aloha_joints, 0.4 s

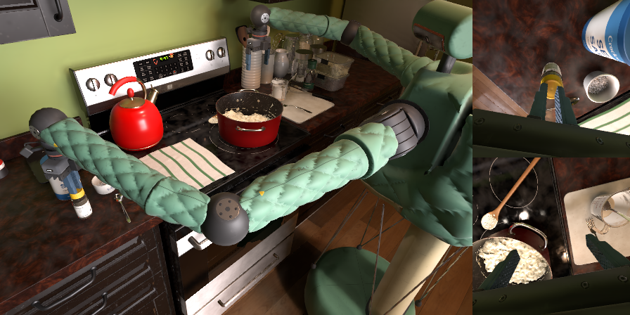R joints 100 20 -82 91 99 -101 71, 776 59 1154, 0 0 -100, 1 -100 0, 110. L joints 46 80 -26 66 75 -105 -161, 625 969 1030, -1 0 -100, 63 -77 0, 14. Torso joints 625. Camera -168 1075 1628, 59 -56 -59, -68 -74 2
[0.807, 1.388, -0.458, 1.152, 1.301, -1.840, -2.803, 0.13, 1.741, 0.353, -1.438, 1.582, 1.731, -1.758, 1.245, 1.00, 0.625]

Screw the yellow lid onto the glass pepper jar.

[0.784, 1.393, -0.440, 1.164, 1.312, -1.844, -2.523, 0.13, 1.746, 0.287, -1.424, 1.643, 1.721, -1.727, 1.284, 0.88, 0.625]
